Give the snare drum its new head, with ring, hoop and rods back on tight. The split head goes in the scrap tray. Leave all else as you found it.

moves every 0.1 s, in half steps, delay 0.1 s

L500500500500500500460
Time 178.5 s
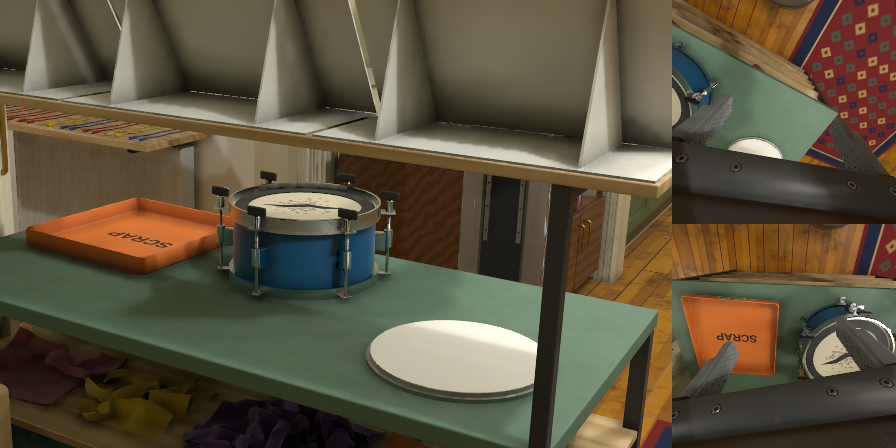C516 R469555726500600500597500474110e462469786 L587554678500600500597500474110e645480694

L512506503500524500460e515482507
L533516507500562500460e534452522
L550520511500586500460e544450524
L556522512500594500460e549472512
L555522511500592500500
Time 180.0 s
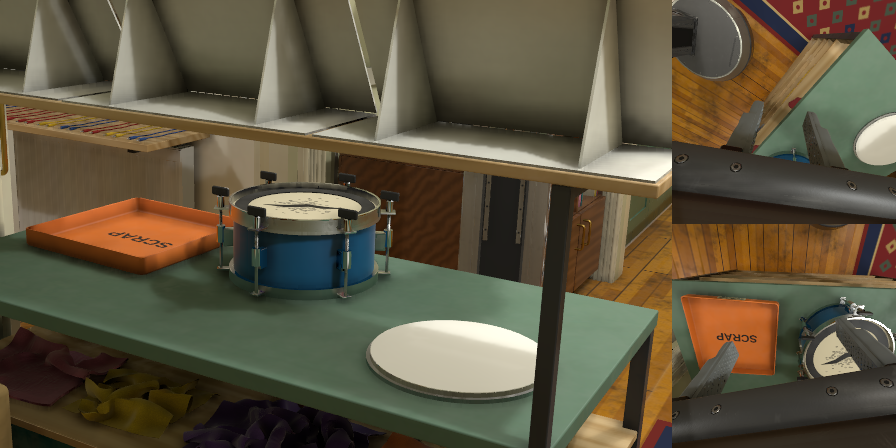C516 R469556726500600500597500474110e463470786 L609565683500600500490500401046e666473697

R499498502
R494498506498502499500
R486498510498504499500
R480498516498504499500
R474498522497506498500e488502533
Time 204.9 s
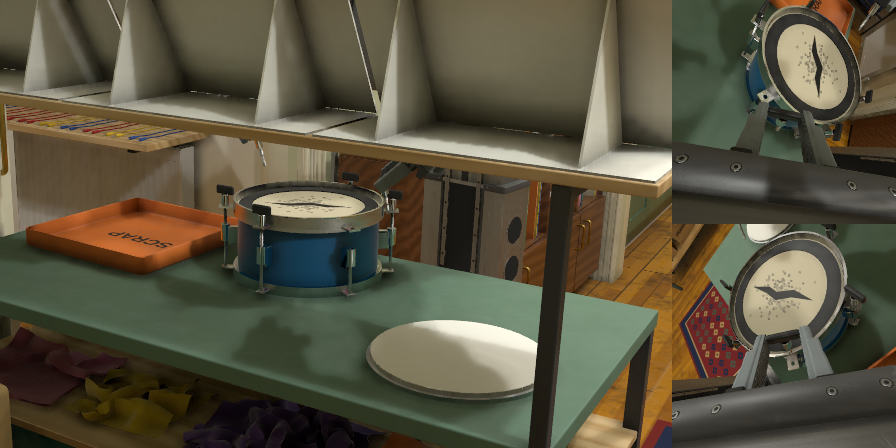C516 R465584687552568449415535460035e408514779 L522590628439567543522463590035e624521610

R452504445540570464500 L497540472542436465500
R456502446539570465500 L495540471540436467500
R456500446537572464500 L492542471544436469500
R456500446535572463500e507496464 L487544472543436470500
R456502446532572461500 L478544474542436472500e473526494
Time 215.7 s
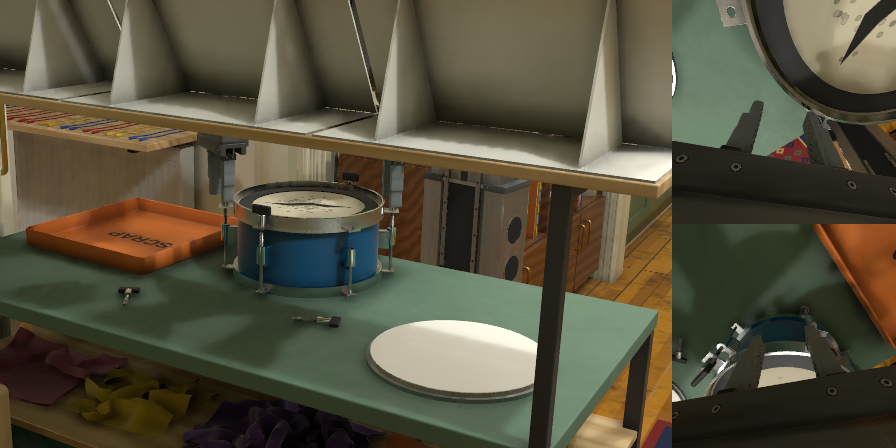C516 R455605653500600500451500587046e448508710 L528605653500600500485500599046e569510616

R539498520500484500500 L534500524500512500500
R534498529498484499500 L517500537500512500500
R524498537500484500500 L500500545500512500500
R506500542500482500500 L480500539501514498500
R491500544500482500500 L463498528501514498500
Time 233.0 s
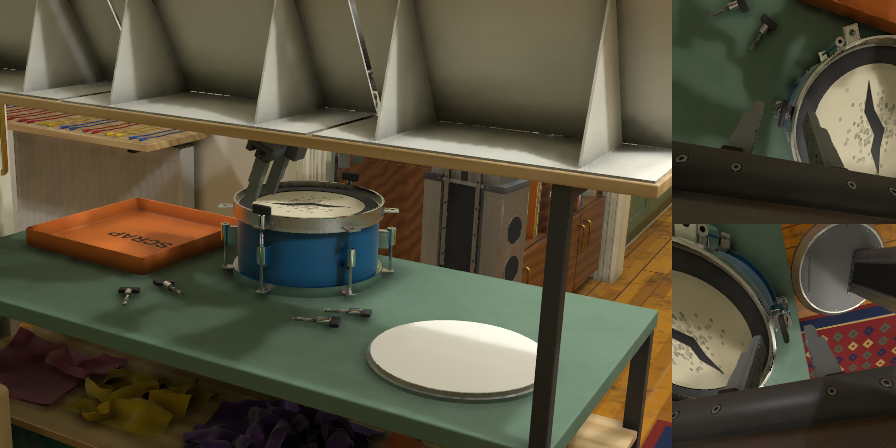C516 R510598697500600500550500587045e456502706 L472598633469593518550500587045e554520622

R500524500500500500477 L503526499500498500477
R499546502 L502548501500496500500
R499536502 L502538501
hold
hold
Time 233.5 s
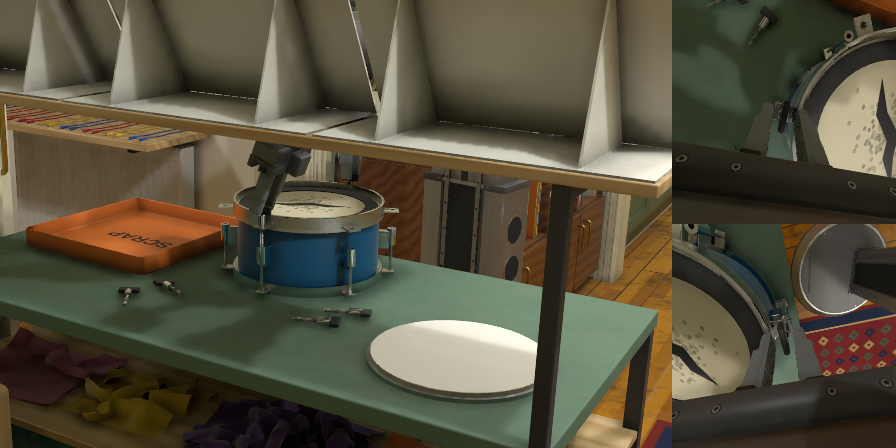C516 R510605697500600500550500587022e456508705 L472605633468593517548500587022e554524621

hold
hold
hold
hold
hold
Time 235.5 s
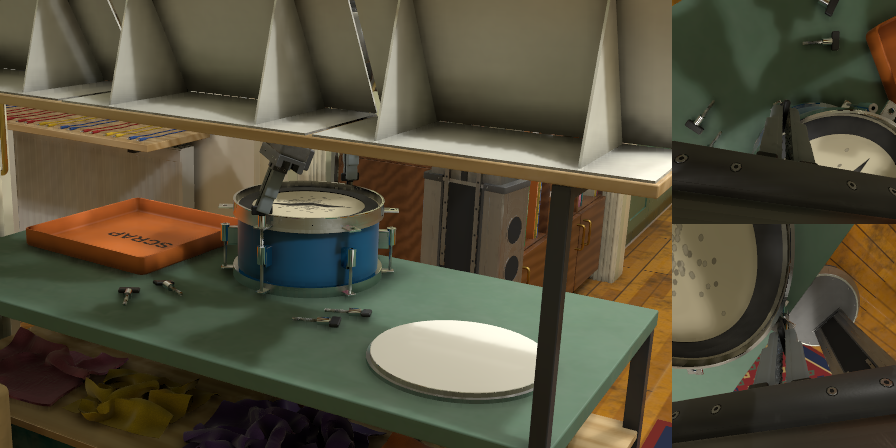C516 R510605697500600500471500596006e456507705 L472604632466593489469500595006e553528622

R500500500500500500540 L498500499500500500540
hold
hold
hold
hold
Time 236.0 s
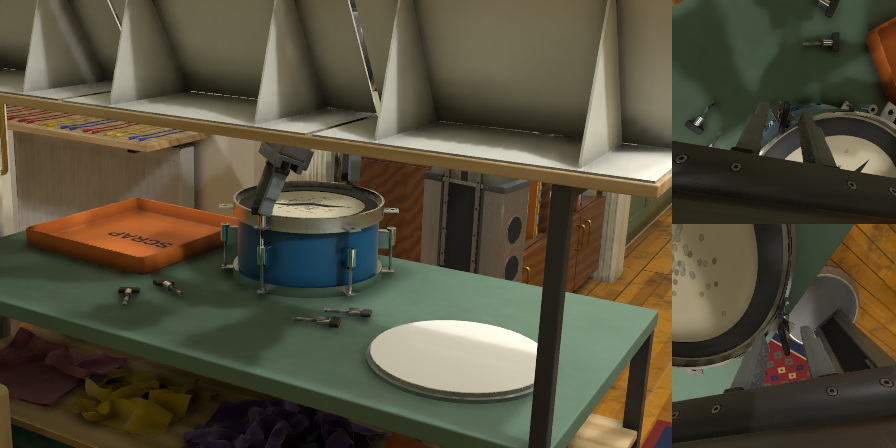C516 R510605697500600500471500596044e456507705 L472604632466593489469500595042e553528622

hold
R500500500500494500500 L502500501499506497500
R500500500500458500500 L502500501497534482500
R500500500500420500500 L502498501496564466500
R499500502500402500500e506488499 L500500504489576457500e420444562
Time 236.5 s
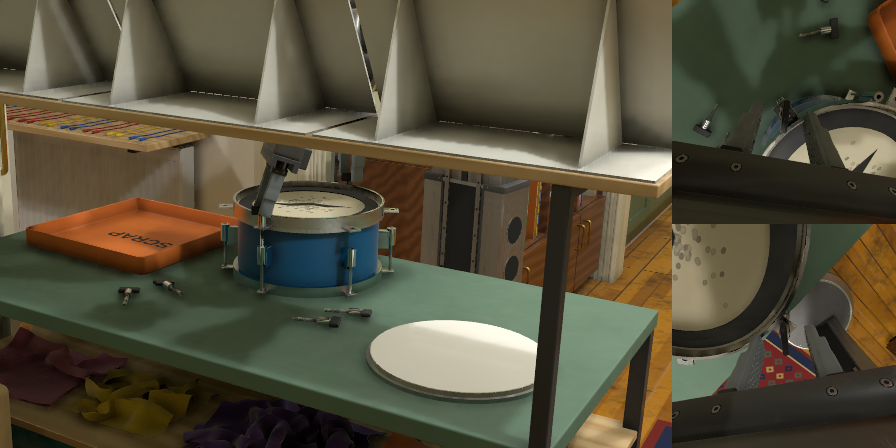C516 R510605697500600500451500587046e456507704 L473605632473596493486503599046e551527624

R496500502500406500500 L500502504484572459500
R495498504498438499500 L501498506487548472500e443466556
R493498507498472499500 L507500507493520488500
R497500515499486502500 L522502502e510486492
R503500525499486502500 L538502500e527478477
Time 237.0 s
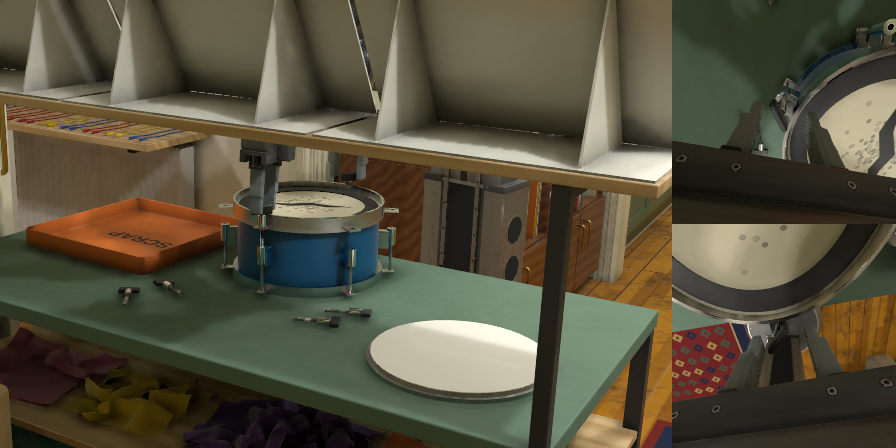C516 R508605699501600500411501545046e456505705 L473605634495599491532510594046e535517637

R497500531500486500500 L541500514500500500500
R484500532500486500500 L532500532
R469500526502486501500 L511500543
R460500515500486500500 L491500544
R458500495500486500500 L475500536
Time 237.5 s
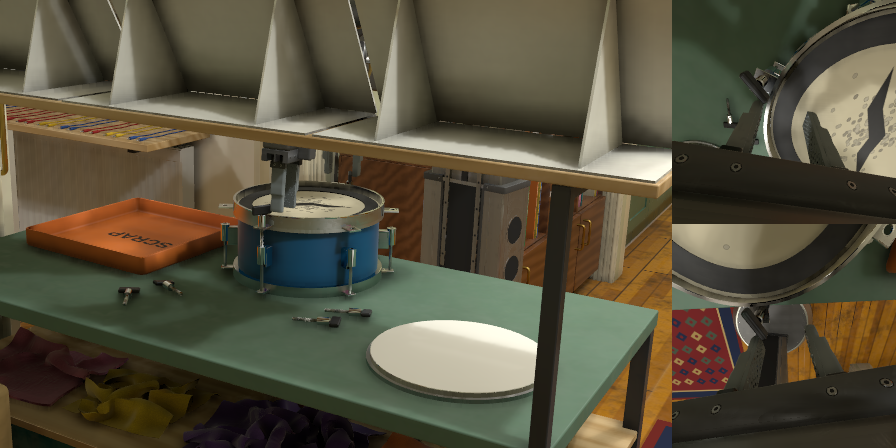C516 R505605705500600500405500533046e453505707 L481605640495599491531510594046e540514633

R462500481500486500500 L463500524
R473500468500486500500 L455500511
R483500463500486500500 L455500500
R494500458499486502500 L464500479
R502500456499486502500 L476500463
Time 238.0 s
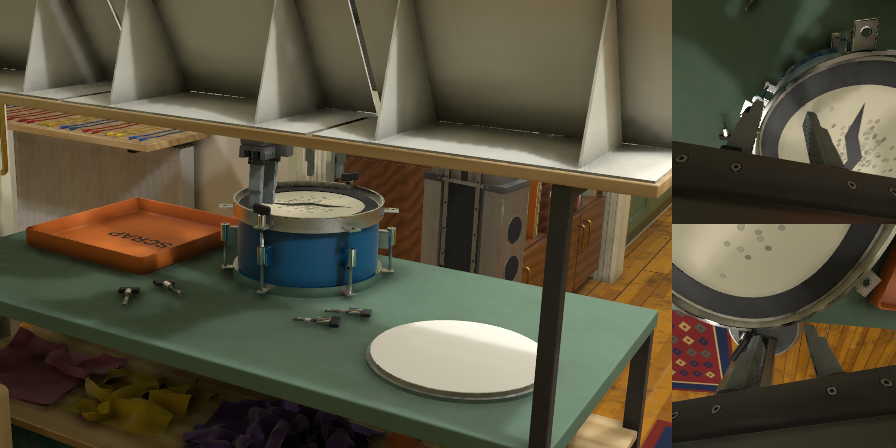C516 R498605699501600500402501519046e446505712 L471605643495599491532510594046e532515641

R518500461500486500500 L495500456
R530500472500486500500 L515500458
R539500484500486500500e536492478 L533500467
R542500498500486500500e535494479 L542500479
R536500514500486500500 L547500494
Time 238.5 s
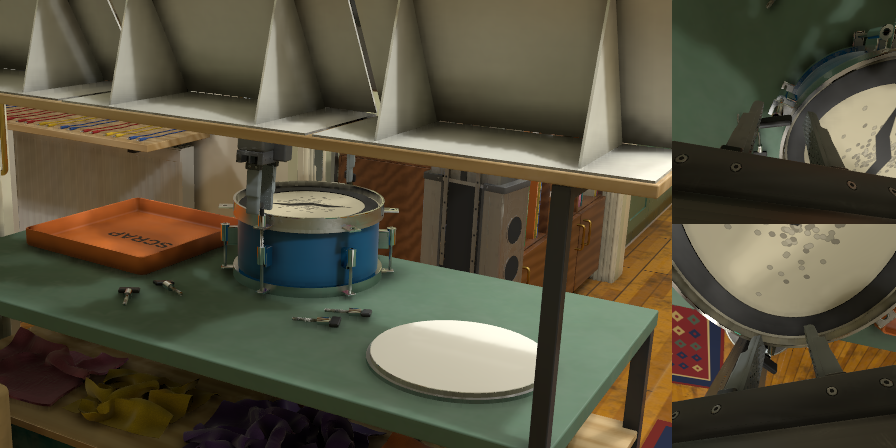C516 R503605692500600500400500505046e452505708 L473605634495599491532510594046e533515639

R526500526500486500500 L543498511
R513500532498484499500 L531498529
R501498536498484499500 L517498544
R491498537500486500500 L494500546
R482500531500486500500 L475500539
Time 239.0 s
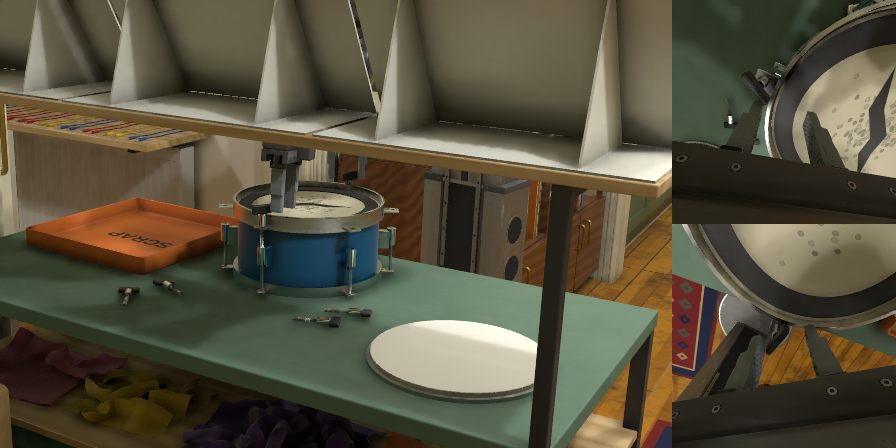C516 R508605699500600499400500491046e456505705 L481605639495599491531510594046e540514633

R471500519500486500500 L464500527500502500500
R461500506500486500500 L457500515
R459500490500486500500 L455500500
R463500476502486501500 L460500481
R478500464502486501500 L475500465
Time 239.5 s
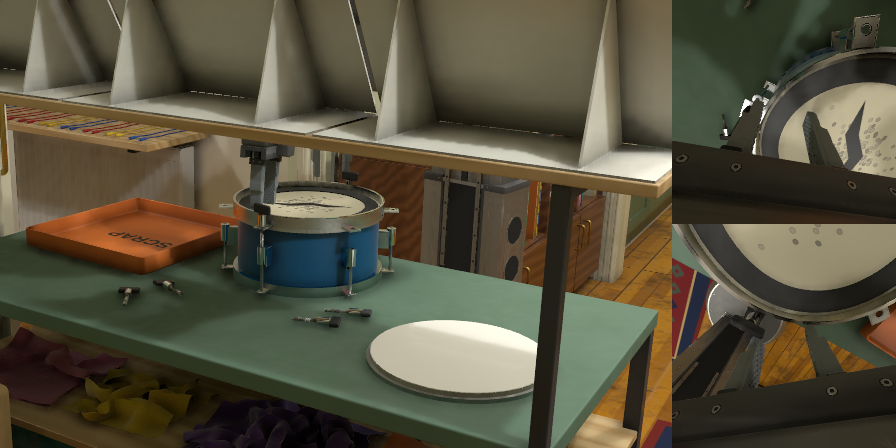C516 R500605701501600500403500478046e448505710 L471605643495599491532510594046e532515641

R494500458500486500500 L493500455
R506500457499486502500 L514500456
R514500459499486502500 L530502467
R524500466498486499500 L542500479
R533500474500486500500e533496478 L545500489
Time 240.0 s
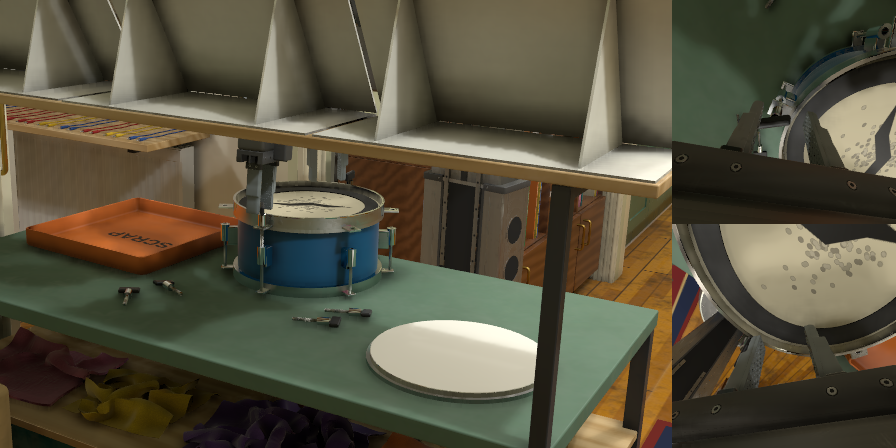C516 R499605691500600500407500464046e449505709 L473605634495599491532510594046e533515639

R541500488500486500500e538494477 L542500508
R542500505500484500500 L535498527
R535500520498486499500 L518498542
R523498531498486499500 L498498548
R507500538500486500500 L479500541
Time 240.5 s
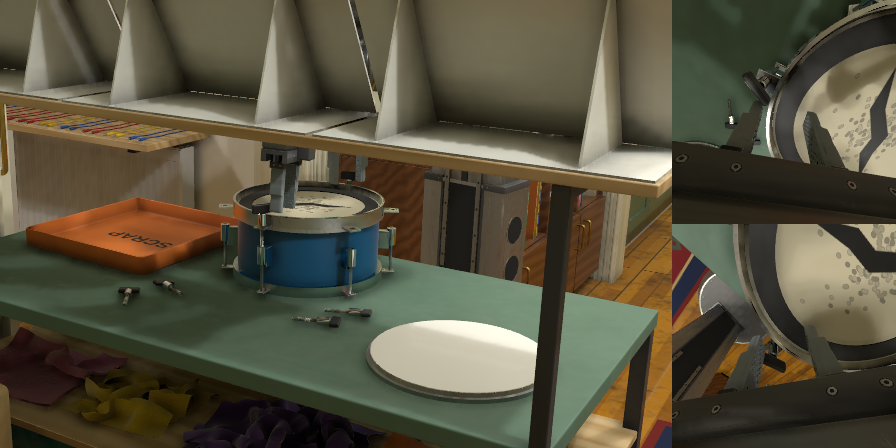C516 R509605690500600500412500452046e458504704 L481605639494599491532511594046e540514633

R495500534500486500500 L468500527
R491500521 L477500514
L488500507
hold
hold
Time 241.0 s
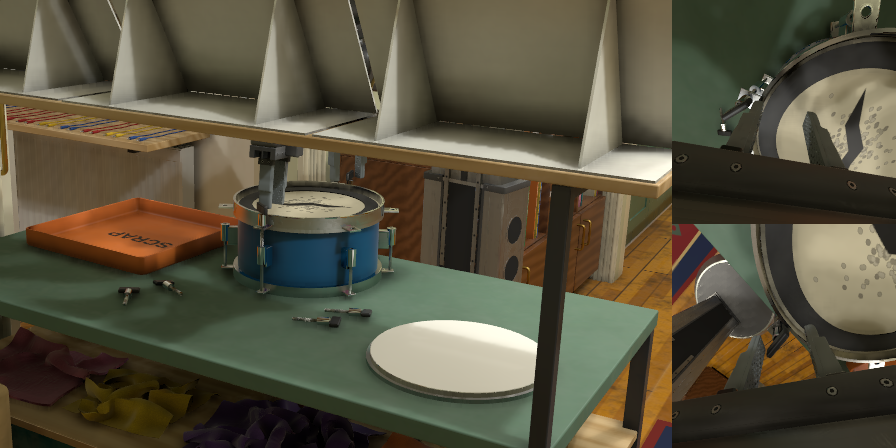C516 R508605696500600500416500445046e457504705 L476605644495599491532510594046e535515637

hold
hold
R491500511500492500500 L481500500
R481500519500486500500 L464500496
R471500515500486500500 L461500482
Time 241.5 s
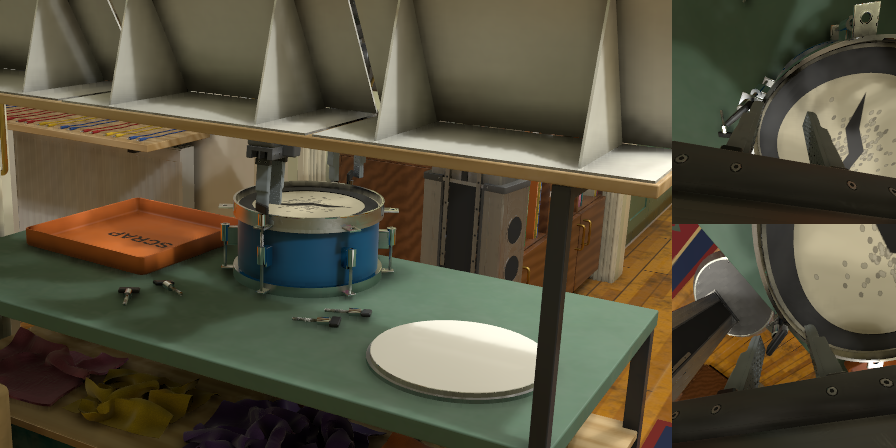C516 R507605697500600500419500442046e456504705 L474605644495599491532510594046e534515639

R463500505500486500500 L471500467
R463500488500484500500 L491500459
R471500472500484500500 L512500455
R484500461500486500500 L527500465
R499500457500486500500 L538500477
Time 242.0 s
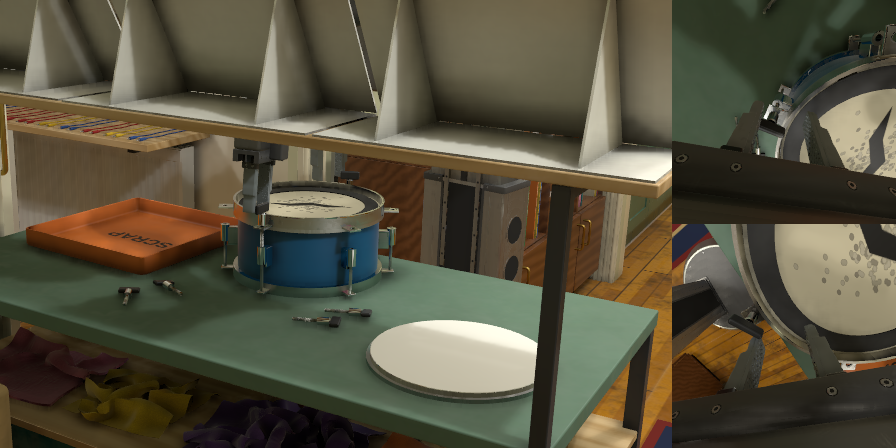C516 R499605695500600500427500431046e449504710 L471605635495599491532510594046e531516641

R516500460499486502500 L546500491
R526498467499486502500 L546500506
R533498474500486500500 L536500525
R538500482498486499500 L520498539
R538500496498486499500 L498498544501502498500
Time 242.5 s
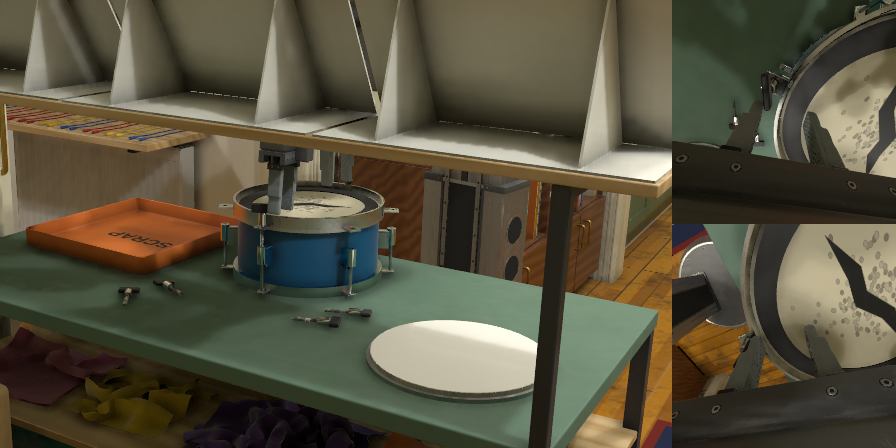C516 R504605686500600500438500422046e454504706 L481605636494599491532511594046e540514633

R538500510500486500500e532496483 L477500543
R532500525500486500500e526490488 L467500533
R522500533500486500500e513494494 L462498518
R505500537500486500500 L457498501
R490500534500486500500 L459500483
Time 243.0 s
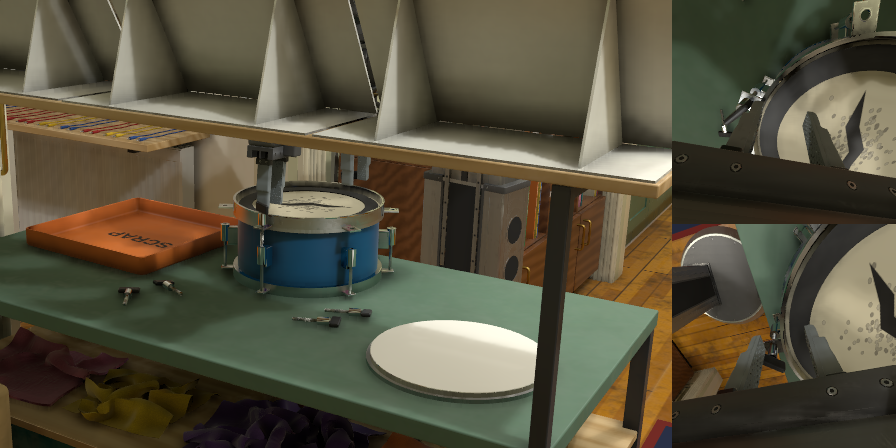C516 R512605691500600500449500414046e462503703 L474605644495599491533510594046e534515638

R477500528500484500500 L471502467
R471500519500484500500 L487500458
R466500509500486500500 L508500458
R466500497500486500500 L528500468
R470500483502486501500 L541500477
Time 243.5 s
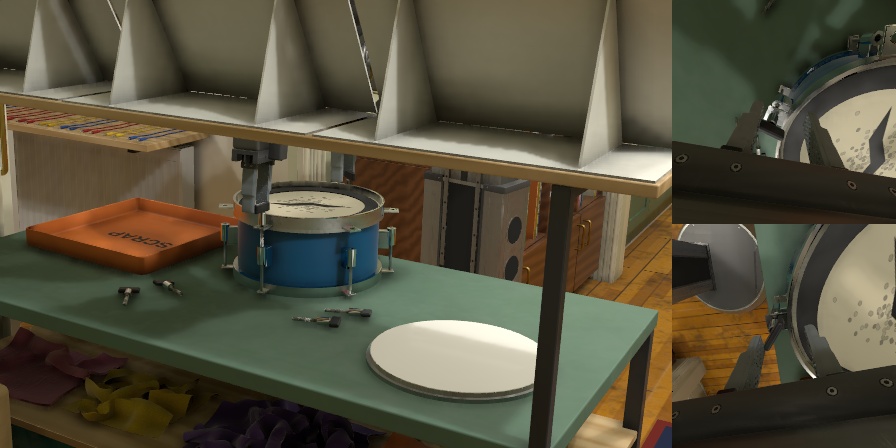C516 R505605696500600499461499408046e456503706 L470605636495600491533510594046e531516641

R478500472502486501500 L545500486
R490498463500486500500 L543500506
R503498459498484499500 L537500524
R517500466500484500500 L520500539
R531500474499486502500 L501500543
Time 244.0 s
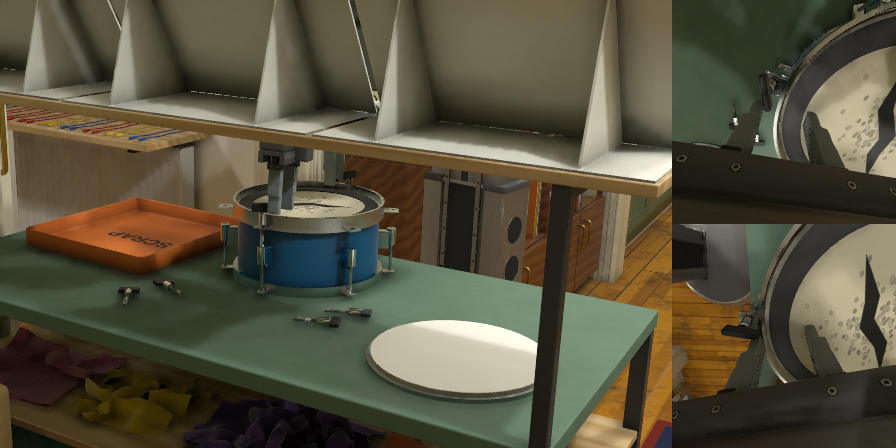C516 R502605688500600500475500403046e453503707 L481605637495599491533510594046e540514633

R537500483499488502500 L482500539
R540500490498492499500 L469500526
R539500502498496499500 L460500515
R534500514 L457500504
R525500528 L464500486
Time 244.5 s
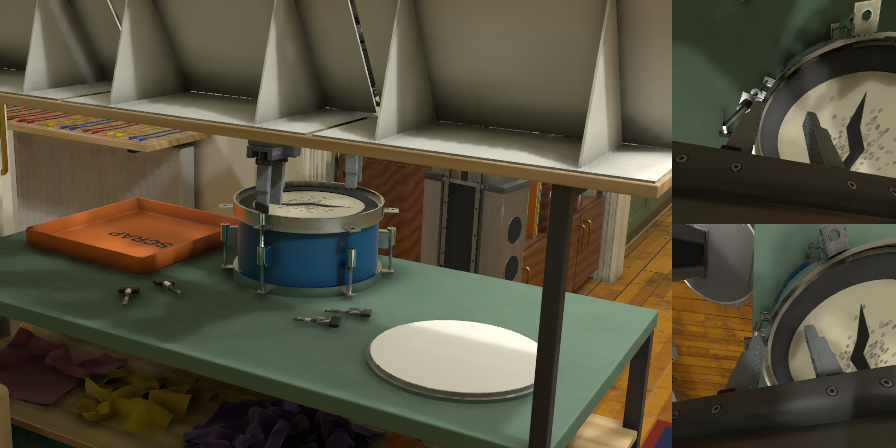C516 R512605685500600500483500401046e462503702 L474605644495600491533510594046e534515638

R514500537 L472498470
R498498537 L490498460
R486500534e485492509 L505500458
R488500526 L507502467
R497500519500500496500 L500500478501500506500
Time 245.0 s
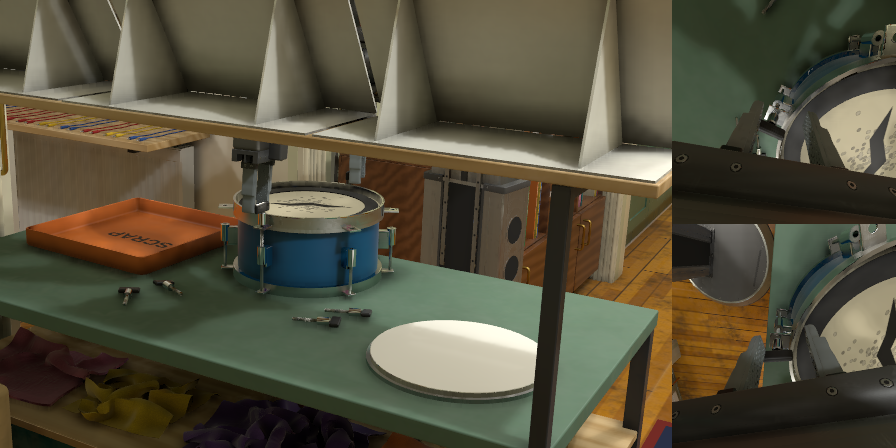C516 R513605694500600499483499401046e462503702 L470605635495599491533510594046e531516642

R500502512497500467500 L499502490513502528500
R497502505489500439500 L505502496528504553500
R492502502486500425500 L505500496533504567500e666550374
R490500501488500423500 L507498497536504570500
R489496502488500423500 L510492499536504570500
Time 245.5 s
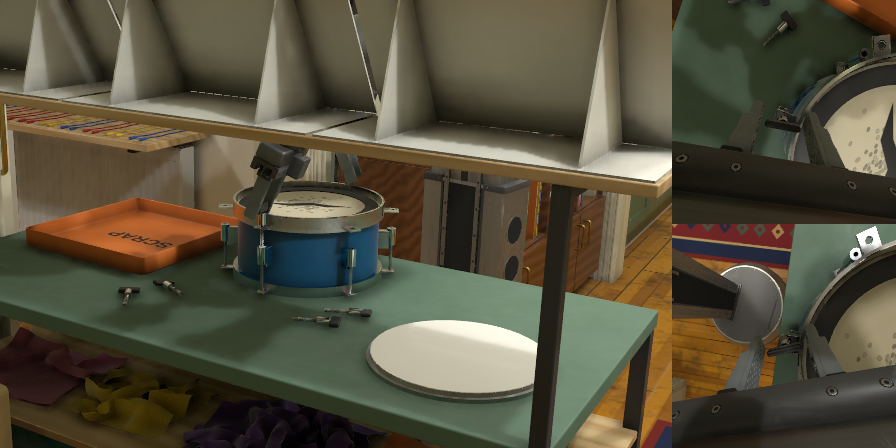C516 R512605697543590493483500401046e434516721 L470606633457590510533505594046e554522621

R491492503487500428500e424606641 L513486499532502565500
R493496503490500453500e463562583 L511490498520502543500
R496500500
L500502500502500504500
L498500499
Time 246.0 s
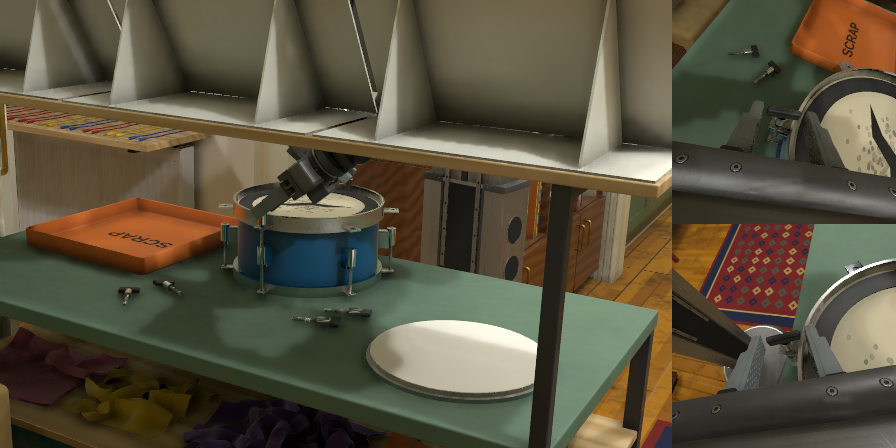C516 R510604697575564487484500401046e416536748 L472604633428565525534500594046e582540611

hold
hold
R500500500500500500460 L502498501500500500460
R500500500500500500460 L500500500500500500460
R500500500500500500460 L500500500500500500460
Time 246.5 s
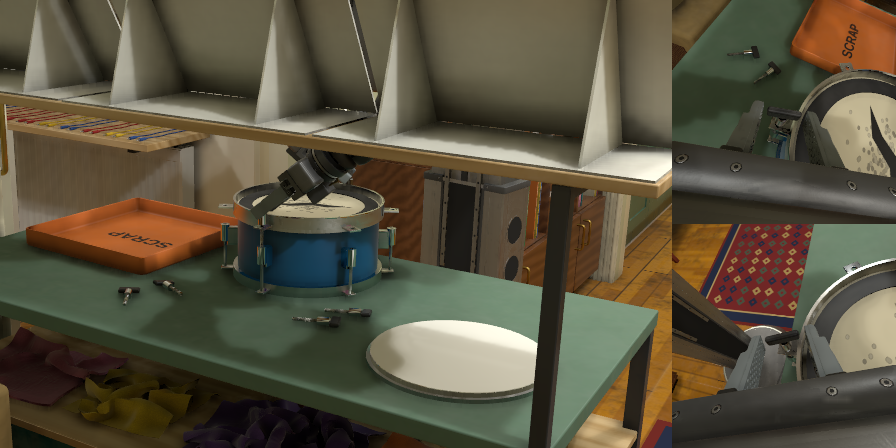C516 R510604697576564487484500401042e416536748 L473604633428564526534500594046e582540611

R500500500500500500464 L500500500
L500500500500500500490
L500500500500500500490
R500498500 L500498500500500500490
R500496500 L500496500
R500494500 L498494499
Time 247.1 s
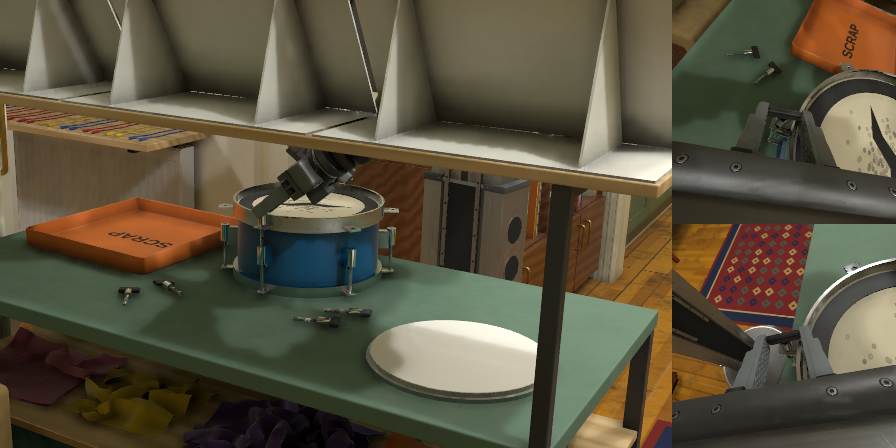C516 R510604697576564487484500401035e416536748 L472604632428564526534500594035e582540611

L498494499
R500490500 L500490500
R500482500 L500482500
R500482500 L500480500
R501490503
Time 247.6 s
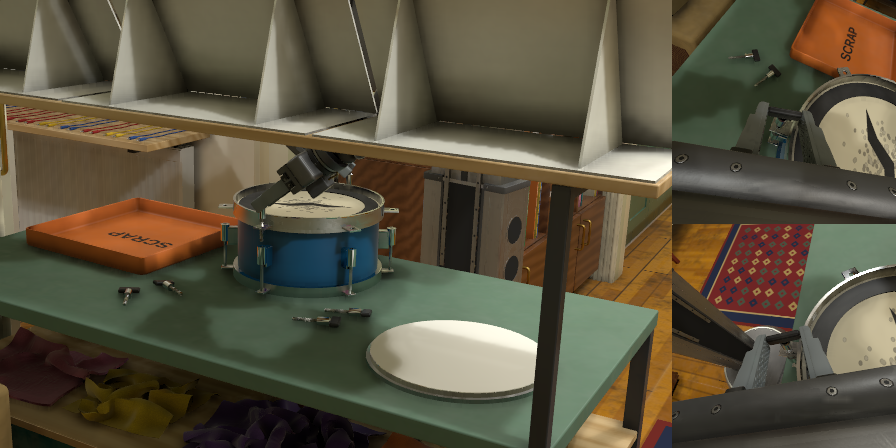C516 R510601697576564487484500401035e416535748 L472601632428564526533500594035e583539611

hold
R500500500
hold
R500482500 L500482500
R500452500 L500452500
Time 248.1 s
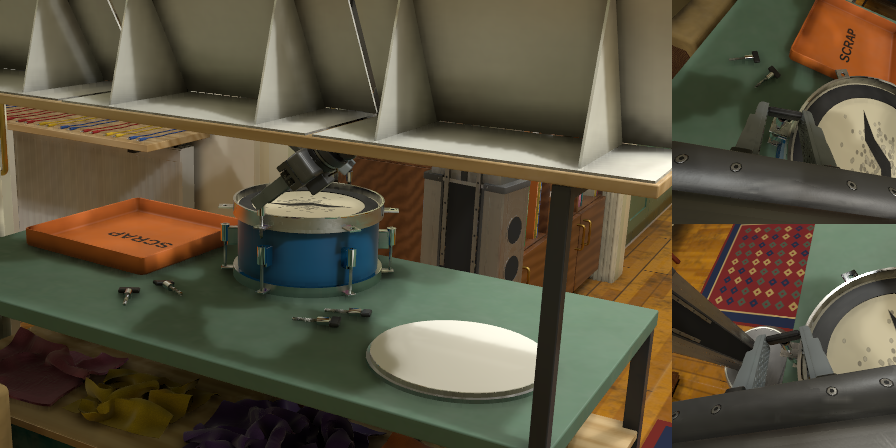C516 R510600697576564488484500401035e415534748 L472600632428565526533500594035e583538611

R488446492513514499500 L515432507509492497500
R464464479538538496500 L538432515525476490500
R447480468554556494500 L552446515540460483500e551470490
R443486463556560493500 L553470506547452478500
R440486464556562493500 L550488499553448477500
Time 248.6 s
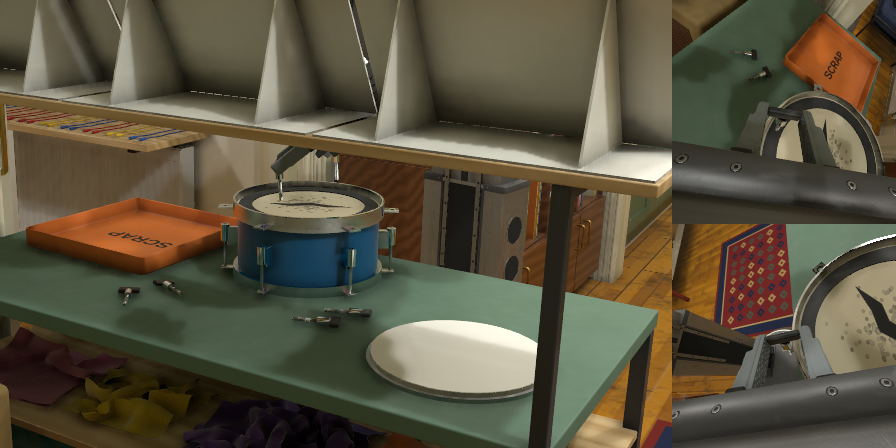C516 R501590692573566484456528415035e414526752 L480585634428566524511477597035e590530609

R438486463558564492500 L549498494555444478500
R442486465556564491500 L549502491555442478500
R443486466554562490500e500486504 L549502491555442478500
R442484465553564489500e500486504 L548500493556442479500
R441488467551564487500e502488504 L546500491553442480500
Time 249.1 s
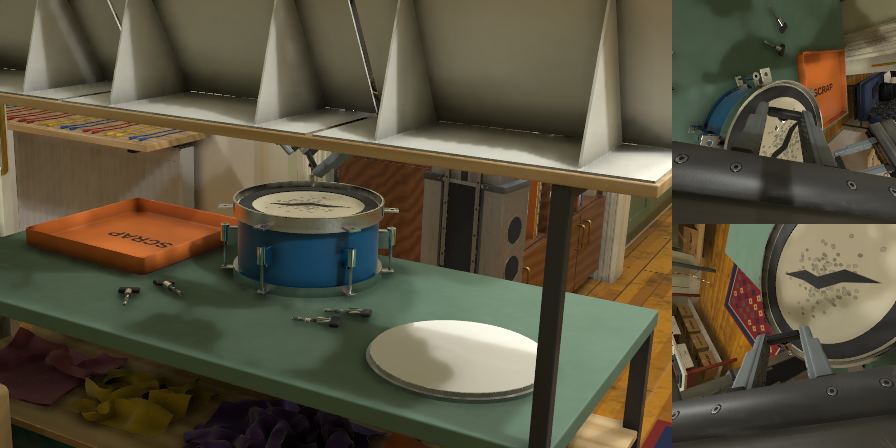C516 R485586682568570478427564478035e413523755 L494584632430569520457437564035e602531608

R439490466551566487500 L547502490553440480500
R440494464550566485500 L549500491553440480500
R442498465549568484500 L549500491555440481500e543494504
R443502466549568484500 L549500491554438482500
R442500465547566483500 L549502491551438483500
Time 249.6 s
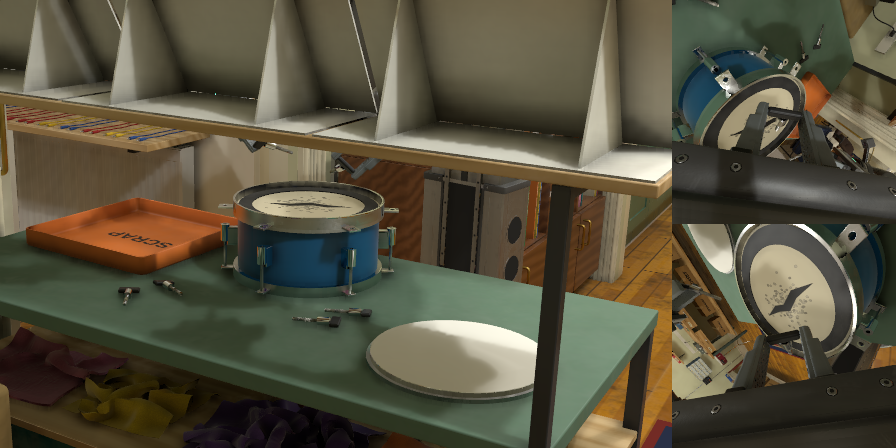C516 R469584673562573471447566553035e413522755 L507584630432572517427432494035e614531609

R442500465545568481500 L549502491551438483500
R442500465543568480500 L547500490551438483500
R441502467543568478500 L548500493553438484500
R441502467543568478500 L546504491550438485500
R442502465541570477500 L546506491549438486500
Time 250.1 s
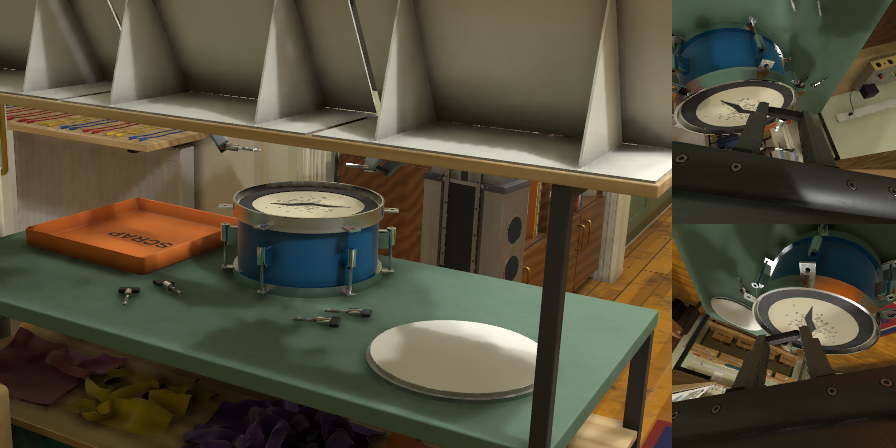C516 R452584663556575465507538592035e414524751 L520585627435574513443463426035e626531611

R450514468535562479500 L537524490541448488500e534504510
R459540476528550482500 L527552491531462492500e521516509
R469568482520536487500 L514578490520474494500e510534506
R479598489513522491500 L505600489511484498500e503548507
R488612492508512495500 L499608490507490500500
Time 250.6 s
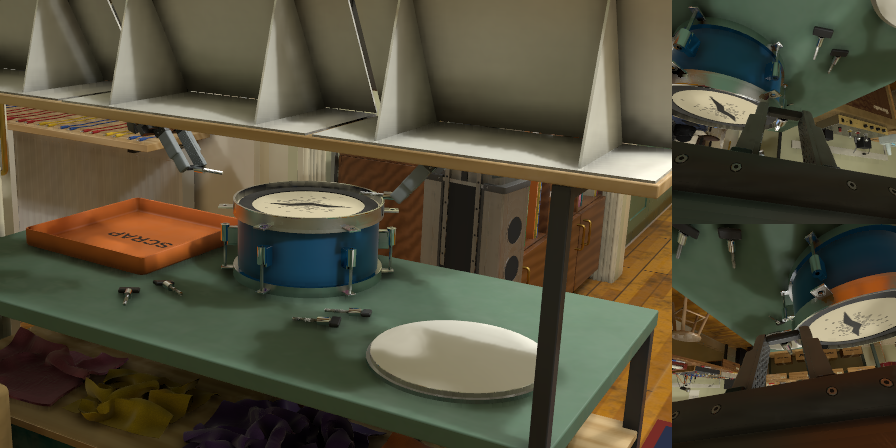C516 R441595656551576461553508584035e416530745 L528598625436576511475493403035e633535613

R492616495504510498500 L499612490506492499500
R493616496504510498500 L499612490506492499500
R492612495504510498500 L498608492506492499500
R493604496504508498500 L500598493503492499500
R495588497503506499500 L500580496500494500500e481538507
